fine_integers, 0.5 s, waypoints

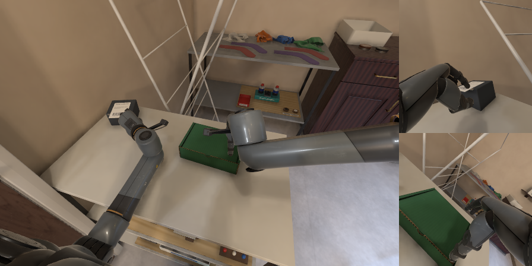R 564 43 943, 15 2 -99, 98 15 16, 96, tips 17 -13 122, 29 106 123, 6 107 125, -18 107 121. L 606 472 888, 62 47 -63, -6 -77 -64, 13, tips 17 -26 124, 25 -67 125, 6 -44 75, -13 -40 67. Base. Head 17 45. Camera 128 24 1384, 68 21 -70, 29 -96 0
56423,4319,94343,19753,22965,1719,9600,1691,-1279,12182,2907,10601,12311,560,10685,12470,-1798,10694,12125,60597,47176,88793,-23504,3731,-7913,1268,1695,-2618,12365,2530,-6676,12498,560,-4395,7520,-1306,-3989,6709,0,0,0,2988,7817

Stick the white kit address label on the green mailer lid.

56423,4340,94339,19752,22963,1712,9600,1683,-1348,12246,2892,10669,12292,560,10706,12467,-1815,10683,12130,59659,51408,87967,-23470,3573,-7903,1218,1705,-2626,12366,2534,-6614,12510,560,-4356,7472,-1308,-3989,6719,-1,1,2,2986,7818
